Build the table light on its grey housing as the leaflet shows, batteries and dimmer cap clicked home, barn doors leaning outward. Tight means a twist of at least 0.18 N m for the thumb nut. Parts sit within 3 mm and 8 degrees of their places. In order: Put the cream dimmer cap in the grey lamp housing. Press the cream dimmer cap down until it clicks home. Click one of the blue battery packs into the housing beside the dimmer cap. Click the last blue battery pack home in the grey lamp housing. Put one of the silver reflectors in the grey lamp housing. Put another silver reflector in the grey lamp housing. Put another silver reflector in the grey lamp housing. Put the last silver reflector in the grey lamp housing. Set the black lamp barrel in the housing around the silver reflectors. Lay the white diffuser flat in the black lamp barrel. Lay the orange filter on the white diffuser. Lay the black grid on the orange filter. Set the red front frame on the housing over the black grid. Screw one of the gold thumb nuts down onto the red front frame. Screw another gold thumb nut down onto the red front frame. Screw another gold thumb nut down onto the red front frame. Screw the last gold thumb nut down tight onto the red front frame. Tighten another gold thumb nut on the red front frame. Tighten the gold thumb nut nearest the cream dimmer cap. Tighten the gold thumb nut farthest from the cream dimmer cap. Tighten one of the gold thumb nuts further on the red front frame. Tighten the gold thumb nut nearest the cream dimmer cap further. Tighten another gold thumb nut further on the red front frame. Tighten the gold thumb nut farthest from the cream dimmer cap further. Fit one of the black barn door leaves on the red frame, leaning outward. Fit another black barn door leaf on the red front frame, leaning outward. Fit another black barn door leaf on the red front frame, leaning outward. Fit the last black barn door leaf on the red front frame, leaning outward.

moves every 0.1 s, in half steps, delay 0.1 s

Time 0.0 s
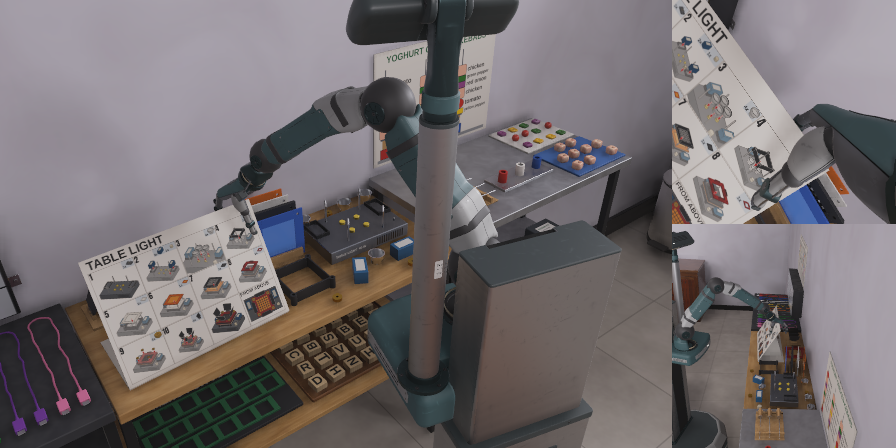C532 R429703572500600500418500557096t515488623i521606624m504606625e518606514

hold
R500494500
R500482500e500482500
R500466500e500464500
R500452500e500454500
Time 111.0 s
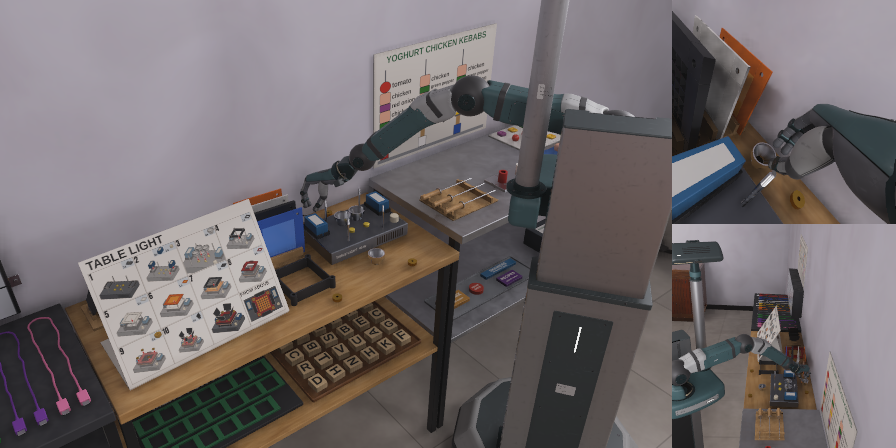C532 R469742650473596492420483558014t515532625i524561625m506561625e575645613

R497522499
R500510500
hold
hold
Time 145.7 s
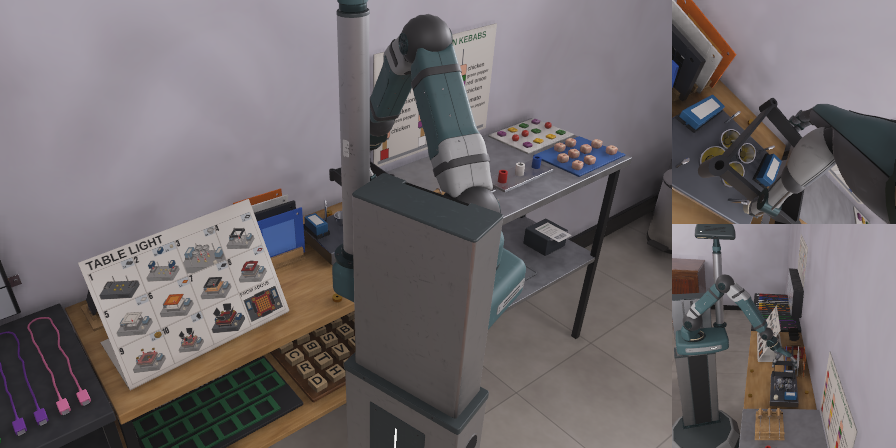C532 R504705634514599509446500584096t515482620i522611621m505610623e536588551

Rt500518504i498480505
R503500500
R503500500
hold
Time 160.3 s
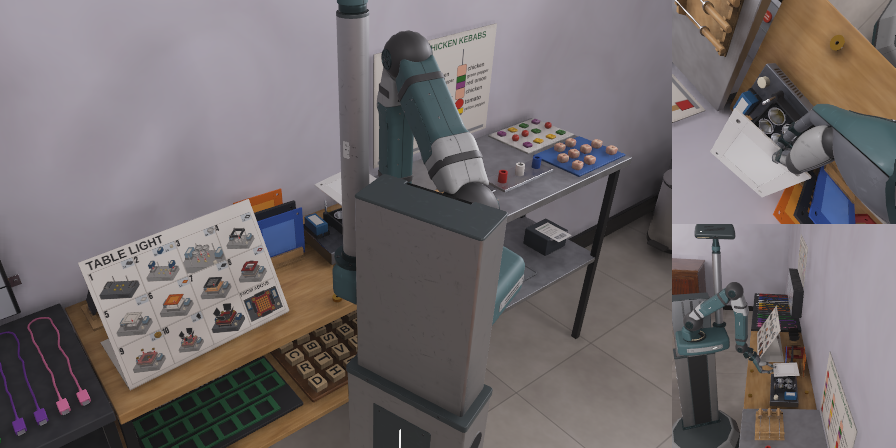C532 R509719618451501587515599507000t515542623i521554625m503553624e529602563

R503522497
R501508499
R500500500500500500500
hold
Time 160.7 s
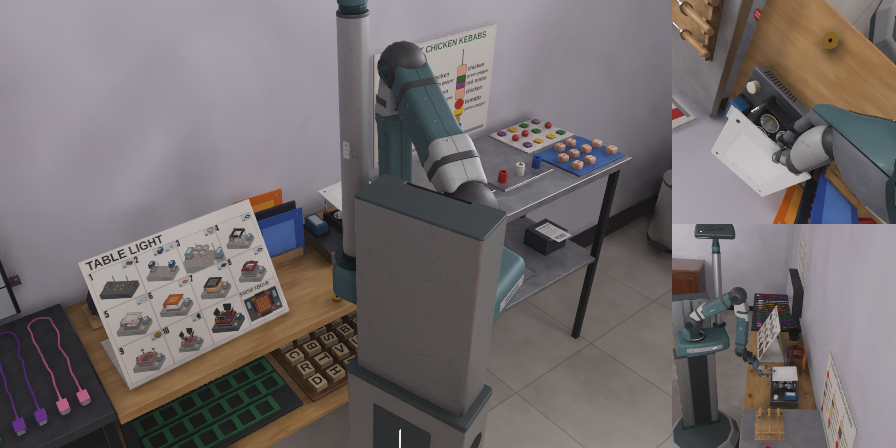C532 R509722617451501587514599507000t515542623i521554625m503553624e528605565

hold
hold
R500512503493502499500
R499524504487502499500
R499520504490502499500
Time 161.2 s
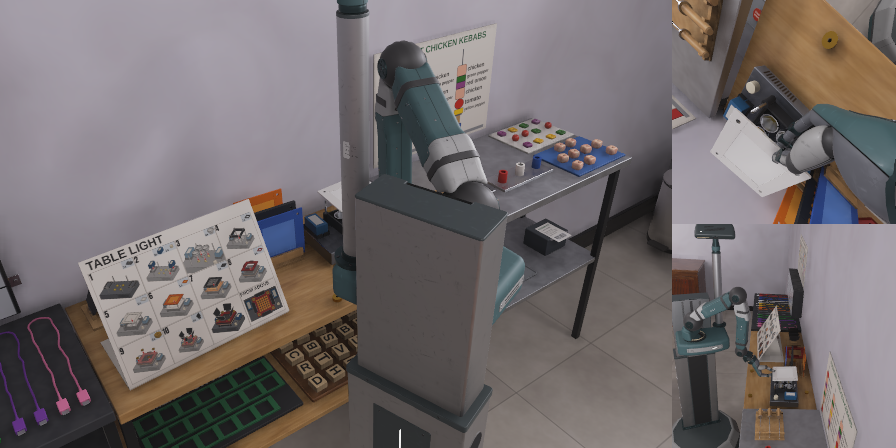C532 R509723618452504588514599503000t515542623i521554625m503553624e528605565

R499508501494502500500
hold
R501500499500500500500
hold
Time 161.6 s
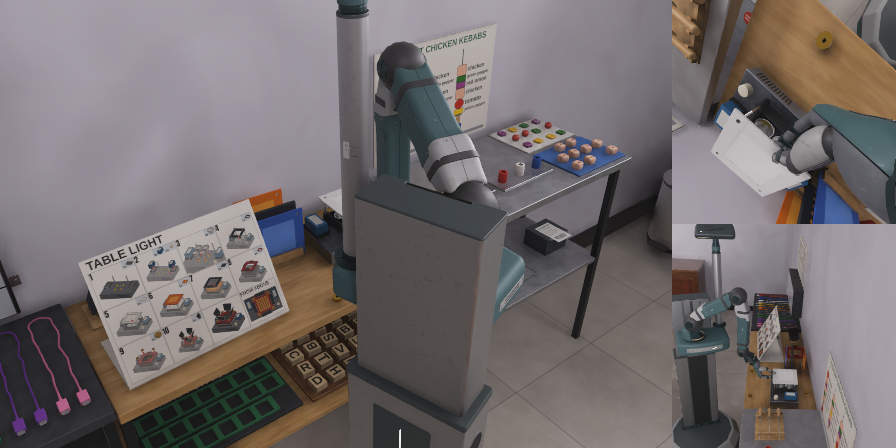C532 R509726618453508588514599499000t515542623i521554625m503553624e528605565

R500500500
hold
hold
R501504499
R501512499
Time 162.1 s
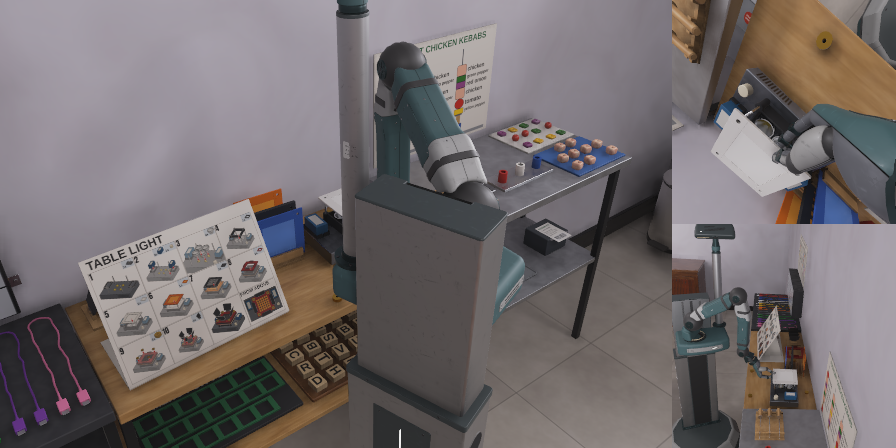C532 R509726618453508588515599499000t515542623i521554625m503553624e528605565

R501522499
R500528500
R500532500
R500530500
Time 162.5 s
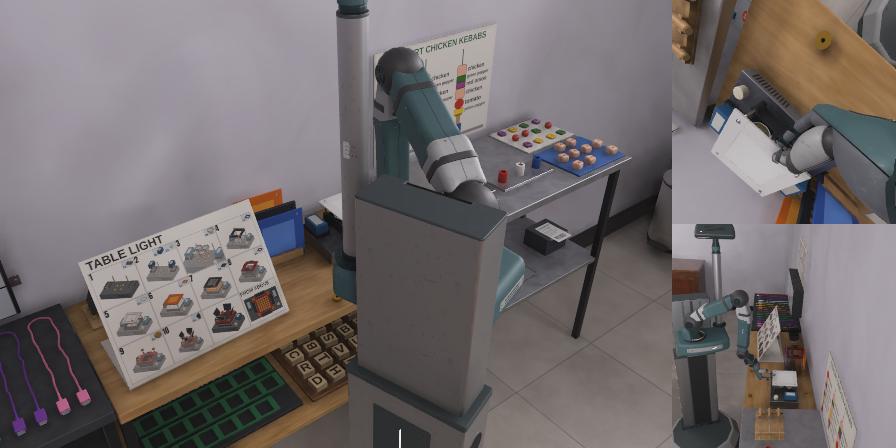C532 R509730618453507588515599499000t515542623i521554625m503553624e527609568

R501524499t505544470m503482490
R500514500
R500508500
hold
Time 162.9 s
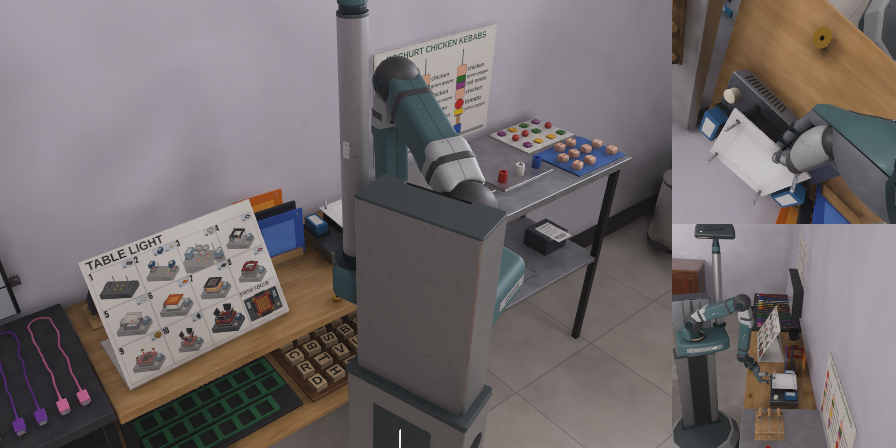C532 R509735618453507588515599499000t514542623i521554625m503553625e526615571

hold
hold
hold
Rt501525488i499482491m502491495
Rt501500500i500499500m500499500
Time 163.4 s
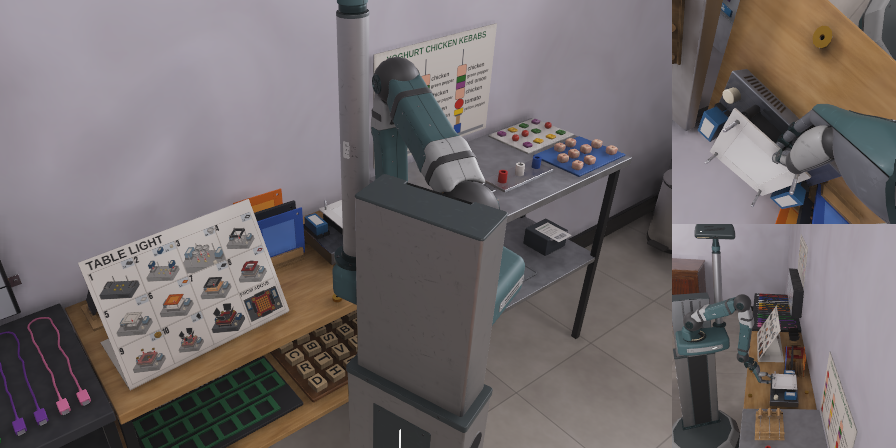C532 R509735618453508588515599499000t514542623i521554625m503553625e526615571

Rt500498500i501502500m499502500
Rt500497500i501504500m499504500
Rt500494500i500507500m500509500
Rt500493500i500508500m500510500
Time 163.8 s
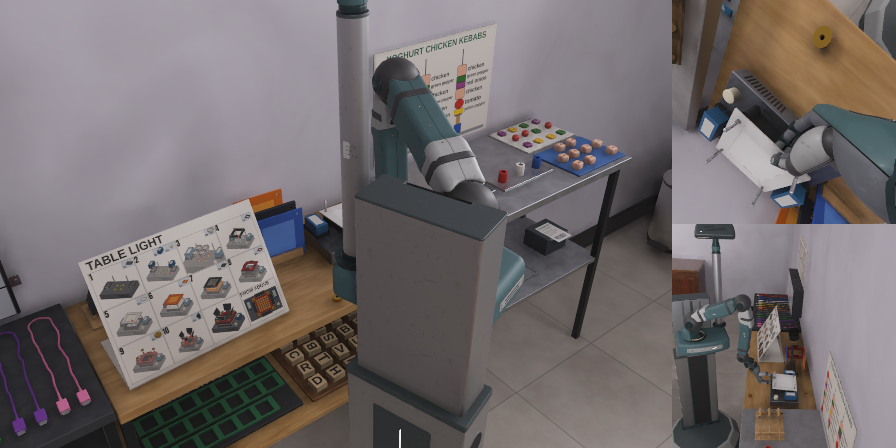C532 R509735618453507588514599499003t515538624i521558625m503556625e526615571

Rm501509500
Rm501506501
R500498500499500499500m501504501
R501496499496500499500i500499501m501502502
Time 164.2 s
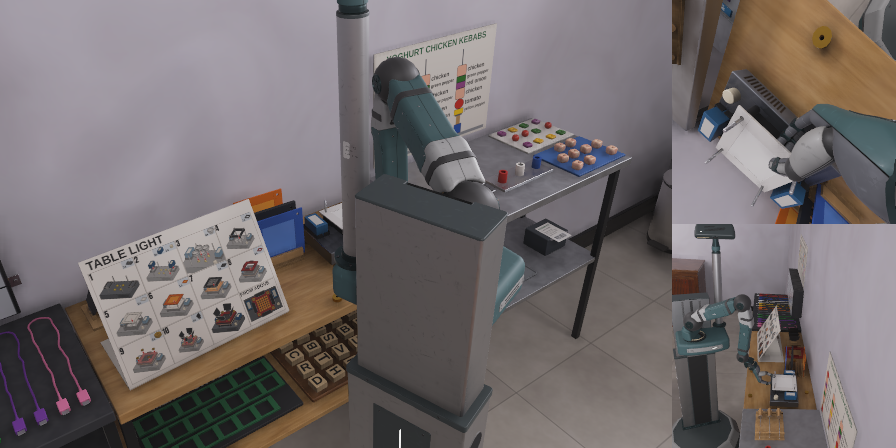C532 R509735618453508588515599499018t515532624i521565625m504565624e526614571

R503492497490500496500
R504488493484500494500
R503490491478500491500m500497500
R503498491473500488500m499496499
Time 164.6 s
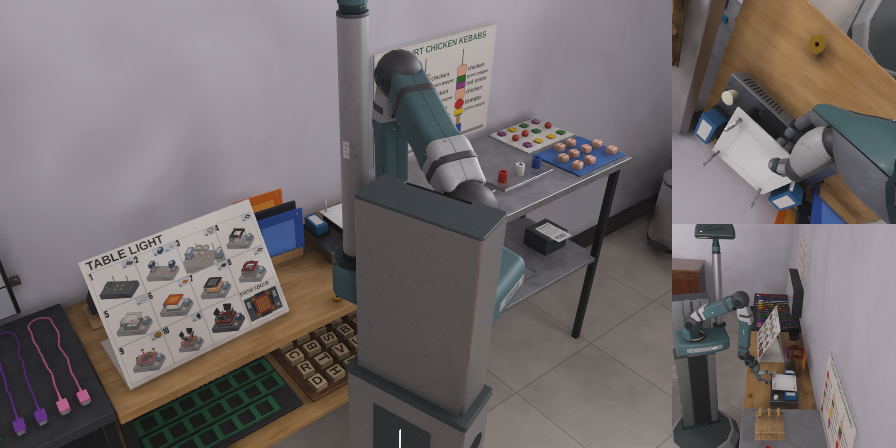C532 R509734617453517587518598491019t515531624i521565626m505566626e527610568

R503504494468500487500i500499499
R504508496468500487500
R503510497473500488500
R501510499478500491500
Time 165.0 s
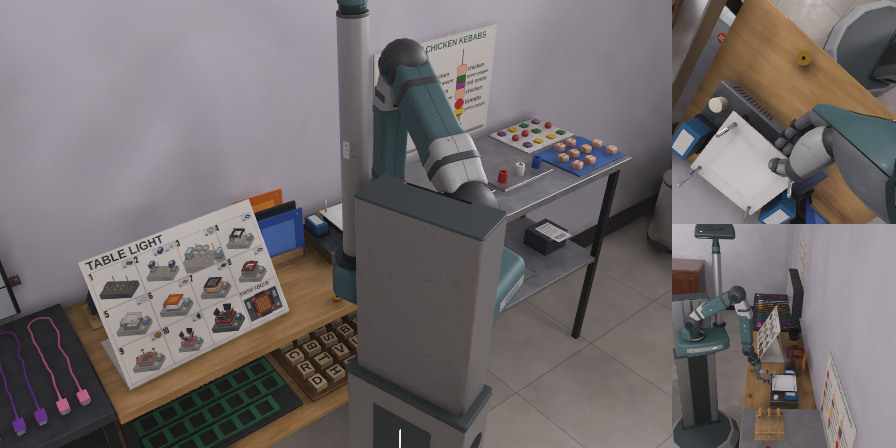C532 R510736615456541580527591468016t515531624i521564625m504563625e529602563

R501510499487500493500i500499500
R501510499494500497500
R503498494
R507480487
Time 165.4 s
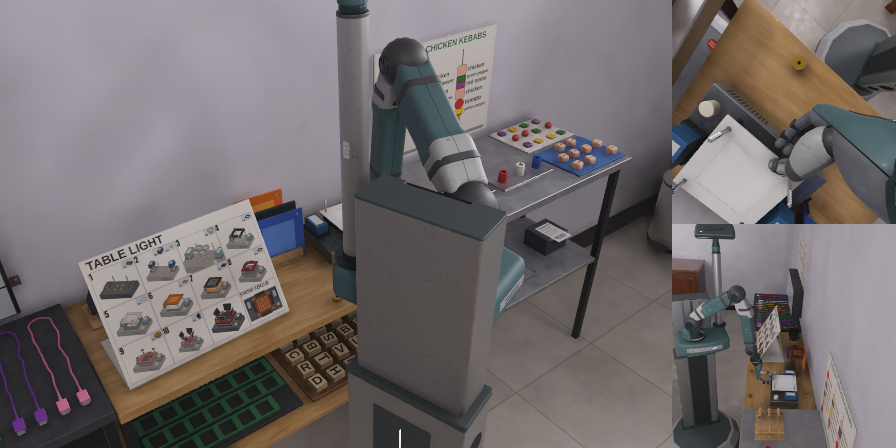C532 R510738615457547577530588463016t515531624i521563625m504562625e529603564

R508468480
R508466480
R506474484
R504486490
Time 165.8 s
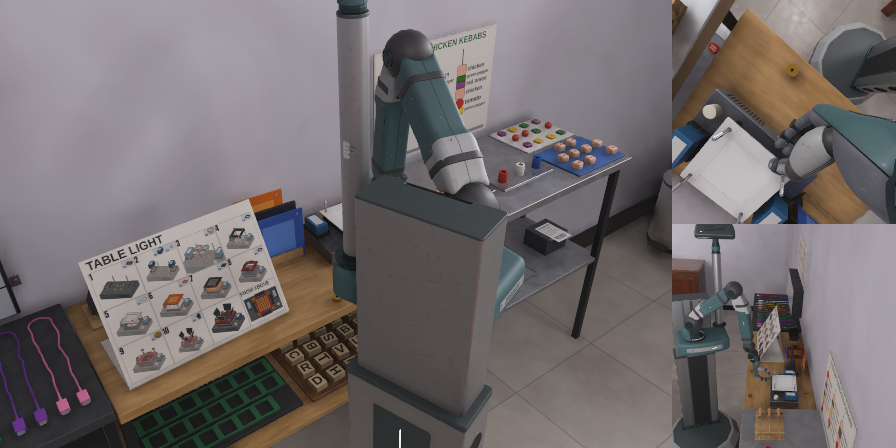C532 R512732611457547577530588463016t515531624i521563625m504562625e530597560

hold
hold
hold
hold
R493486505503490497500t501502500i500498500m500499500
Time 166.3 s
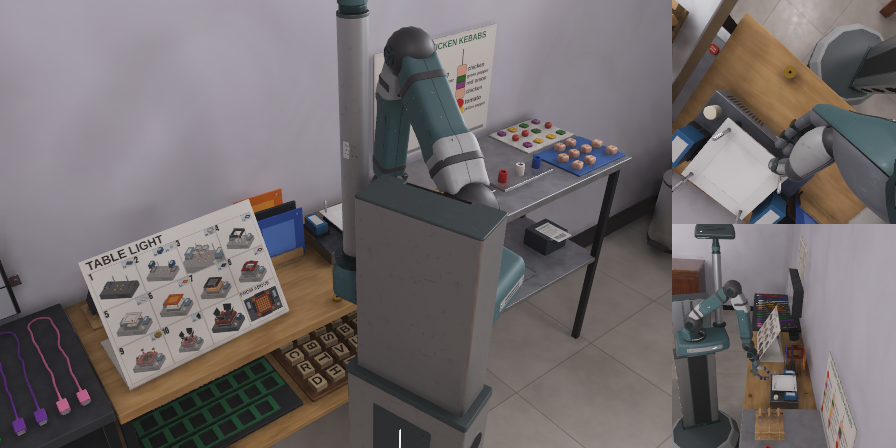C532 R512731610457547577530588463016t515531624i521563625m504562625e531596558

R485468510505478491500t502514496i500491497m500495498
R472442521511460485500t501505499i500497499m500498499
R460420531515444478500t501515495i500490497m501494498
R452406537519434474500t499498501i500501501m500500501
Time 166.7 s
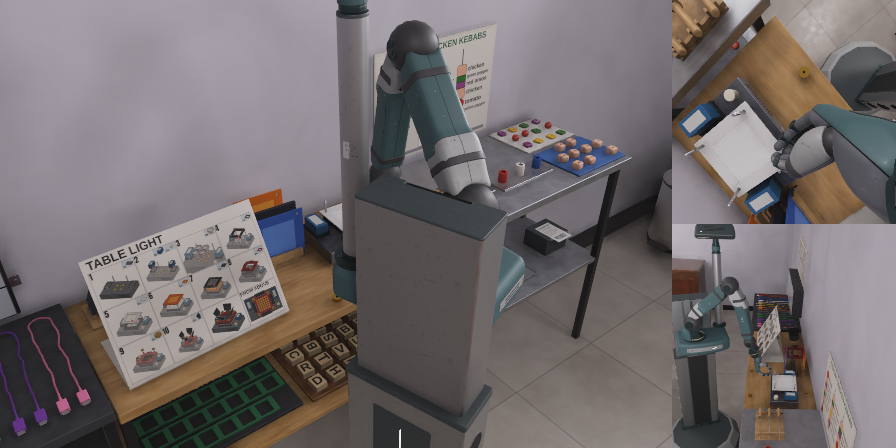C532 R507722613445547569544587476003t516539622i521557623m504559624e532592554

R446406537522430471500t501507498i500496499m500497500
R443422537523428469500t499489503i500506502m500504501
R443444535523426469500i500506502m500504501
R440470532524428468500
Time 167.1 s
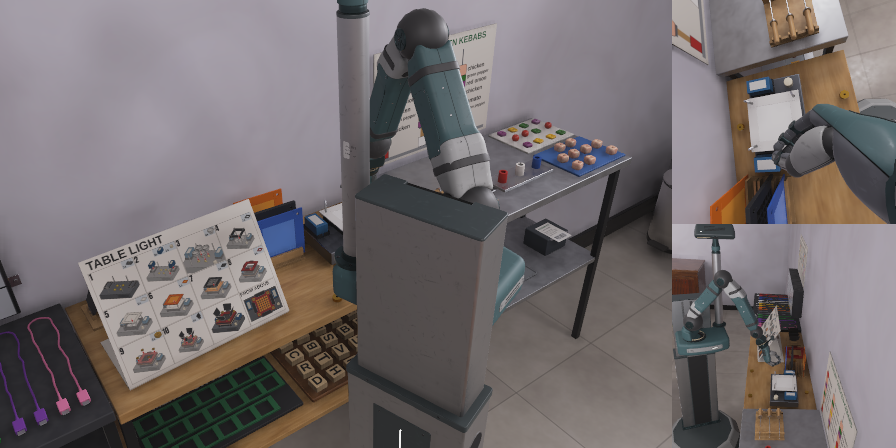C532 R495705620427552544564576516004t516539623i521557624m504559624e535584545

R437488529524428468500t500496501
R436496525524430468500
R434496524524430468500
R434496521527430468500
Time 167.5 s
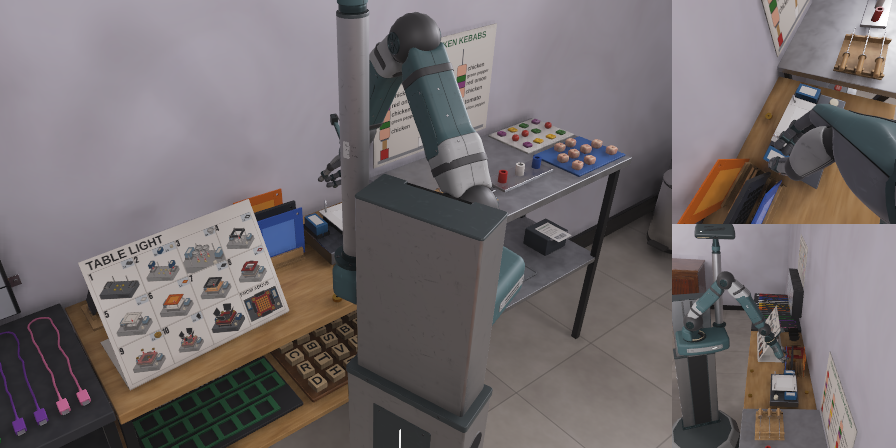C532 R482703625426565514559554561014t515532624i521561625m504561625e532586547

R433496519527430468500
R431496518527430468500
R431496515528430466500
R428496513530432468500
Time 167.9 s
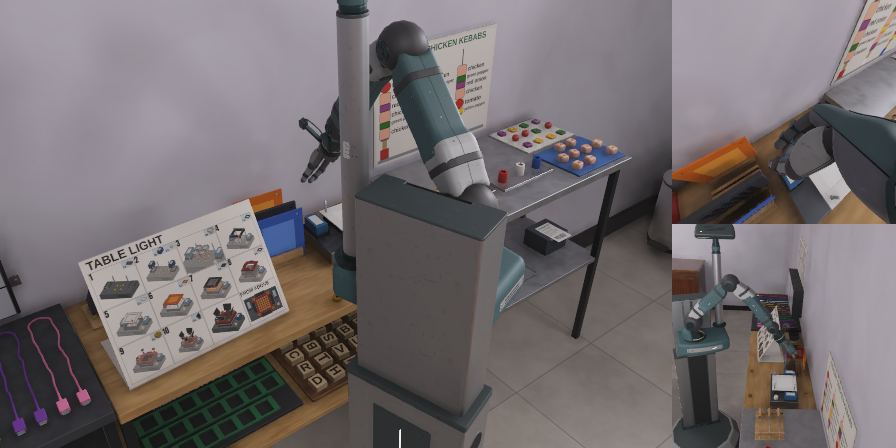C532 R469702628442581493529528592014t515532624i521561625m504561625e526591550

R424496511530432468500
R421498511530432468500
R420498513531432469500
R418500512531434469500
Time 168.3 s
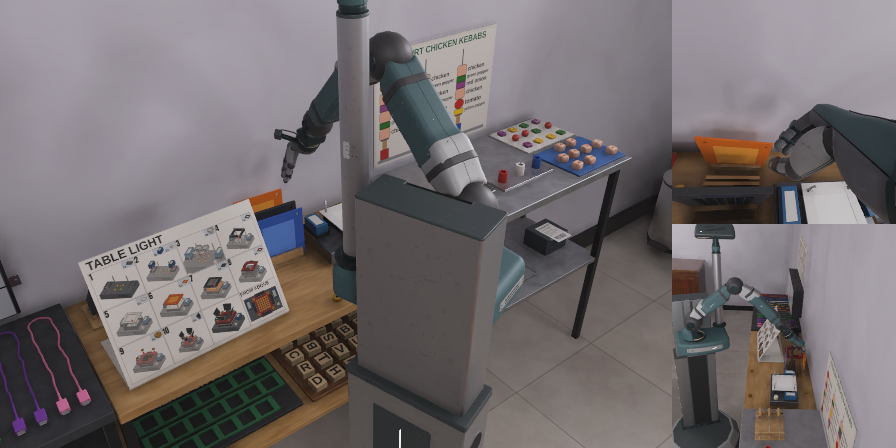C532 R454702631468594489483505598014t515532624i521561625m504562625e520596552

R423504510531438469500
R437520507527448476500
R453534503521462484500
R473538502511480491500
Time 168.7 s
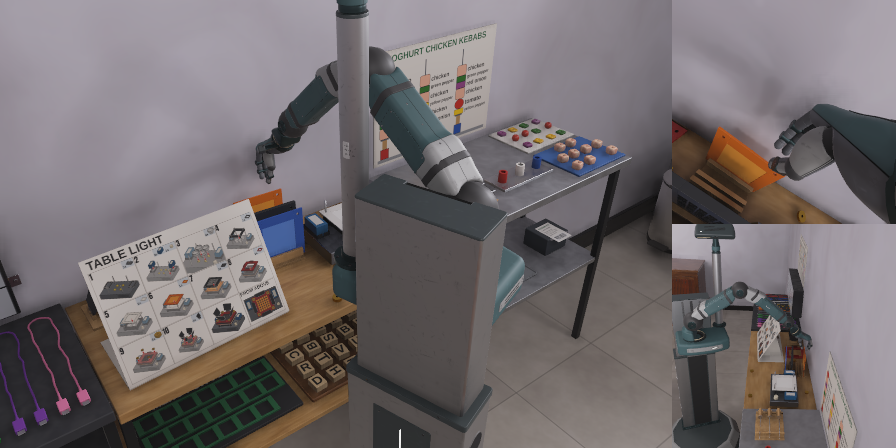C532 R441705634490599501445494583014t515532624i521561625m504562625e512604555

R489530500506492497500
R499518499
R501508499
hold
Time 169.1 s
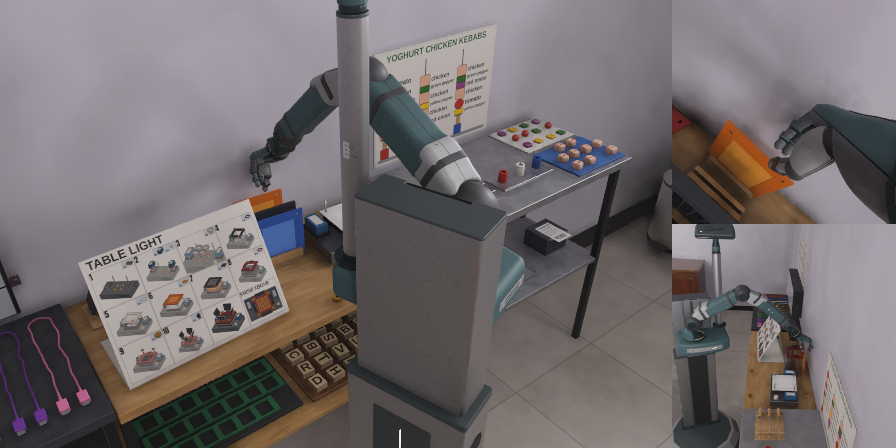C532 R438711634493600504439492579014t515532624i521561625m504562625e508609557

R500500500
hold
hold
R500516500
R501532501
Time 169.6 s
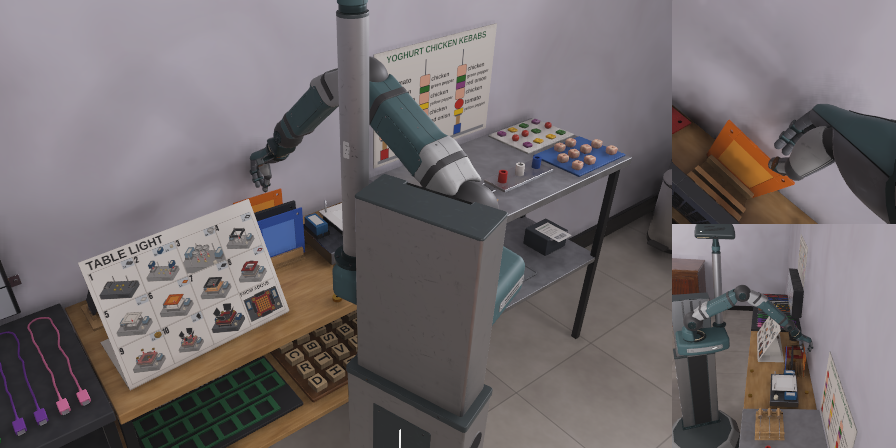C532 R438711634492600504440492579014t515532624i521561625m504562625e508609557

R500540503
R500536500
R501522499
hold
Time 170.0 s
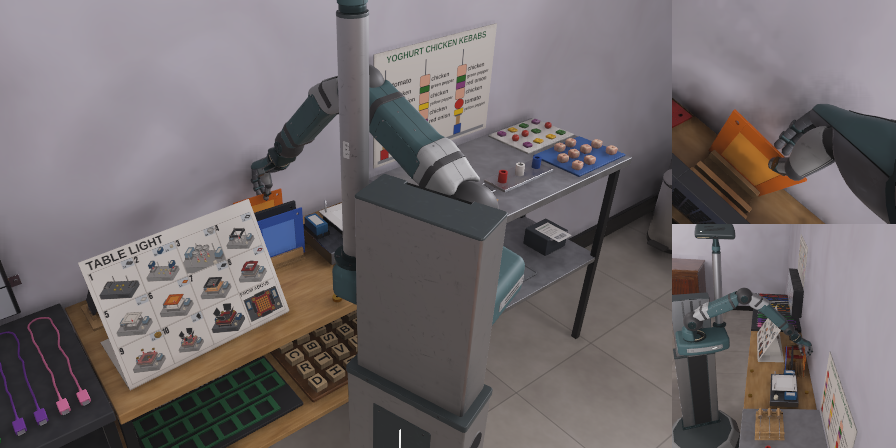C532 R438719634492600504440492579014t515532624i521561625m504562625e507613559

hold
hold
Rt500505500i500495500m500495500
R500500500
Rt500505500i500494500m500495500
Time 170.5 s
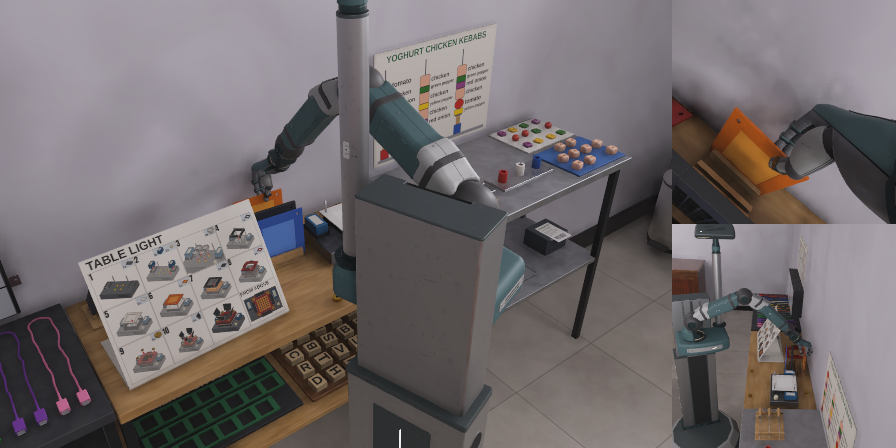C532 R438719634492600504440492579010t515534624i521559626m504559625e507614559

Rt500504500i500494500m500495500
Rt500504500i500494500m500495500
Rt500499500i500498499m500497500
Rt502519492i499486493m500495496
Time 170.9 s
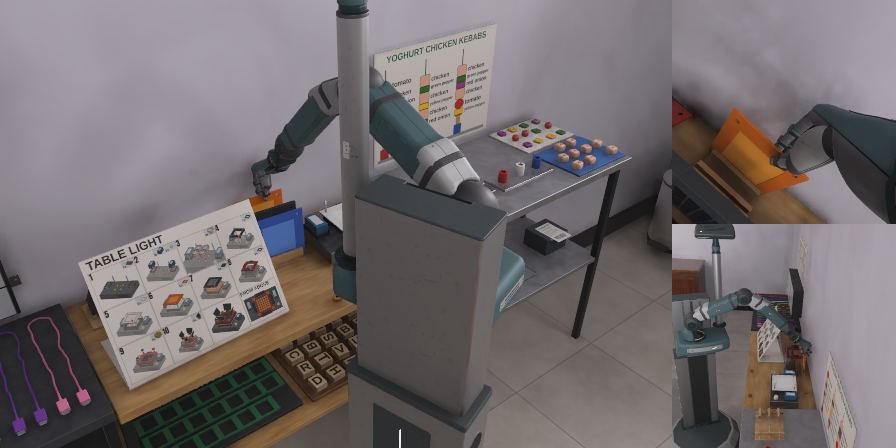C532 R438719634492600504440492579001t515537625i521554626m504553626e507614559

Rt505538479i498475486m501489493
Rt508548466i497467479m501485490
hold
Rt507546468i497466478m500485491
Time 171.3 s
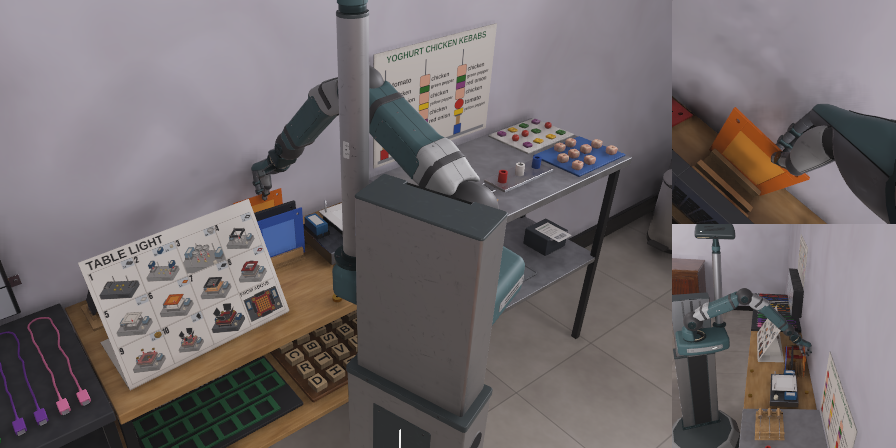C532 R438719634492600504440492579000t516541623i521553625m505552624e507614559

Rt507545468
R500494500
R500488500
R500472500
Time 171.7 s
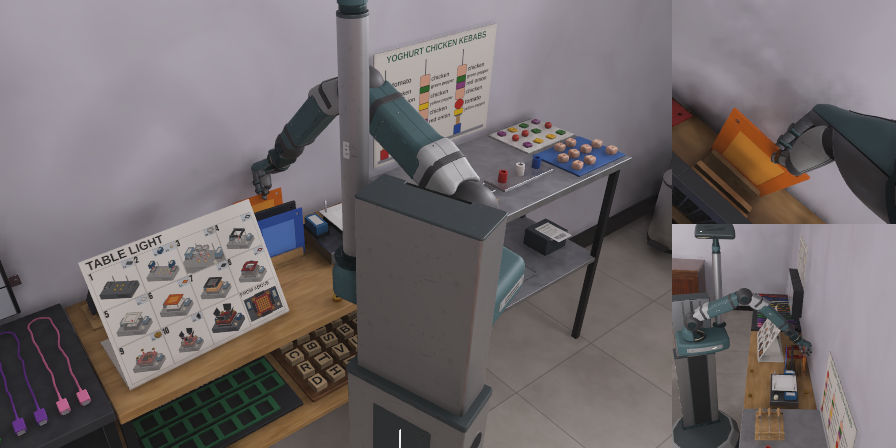C532 R438719635492600504440492579000t516541623i521553625m505552624e507614559

R501454499
R500430497
R500410497
R500396500
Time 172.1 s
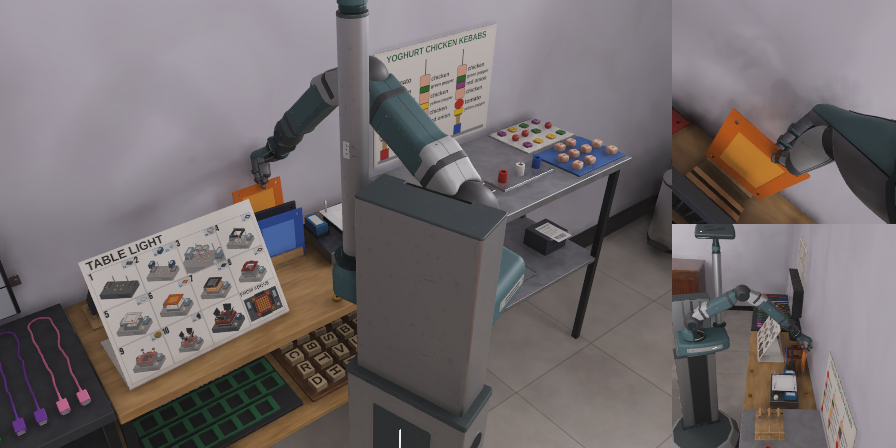C532 R438708634492600504440492579000t516541623i521553625m505552624e509609556

R500388500
R503392500499504501500
R511406500495510506500
R527436500491522513500
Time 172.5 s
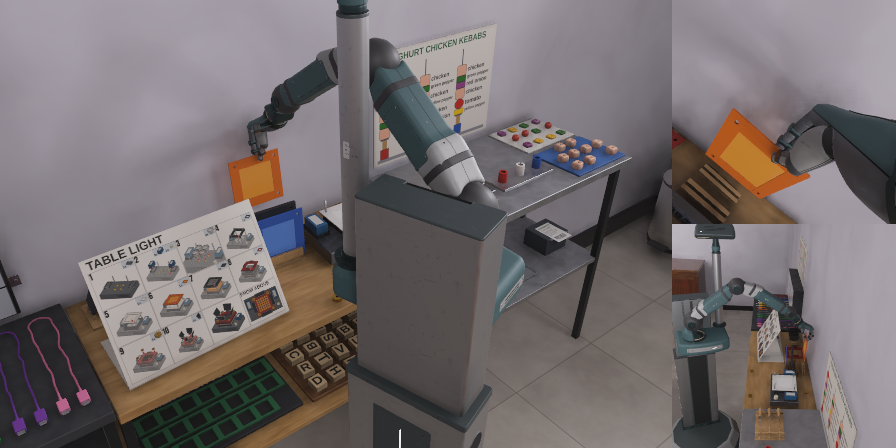C532 R439686634491600504441492581000t516541623i521553625m505552624e514599551

R545474501485538525500
R559506501480552533500
R568524497476560538500
R572532496475562542500
